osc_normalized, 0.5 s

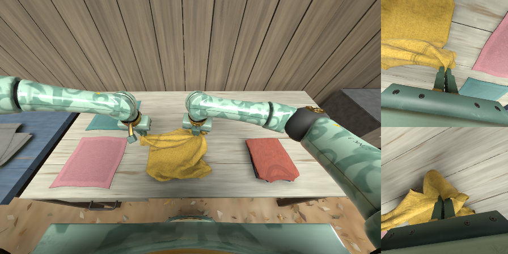R 473 -26 904, 18 1 -98, -17 -99 -4, 4. L 472 216 903, 18 0 -98, 0 100 1, 4. Base. Head 0 52. Camera 137 0 1381, 61 0 -79, 0 -100 0

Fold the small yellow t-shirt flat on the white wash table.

[0.314, 0.011, -0.286, 0.002, -0.064, -0.003, 1.00, 0.312, -0.003, -0.289, 0.006, -0.055, 0.004, 0.90, 0.000, 0.000, 0.000, 0.000, 0.000]
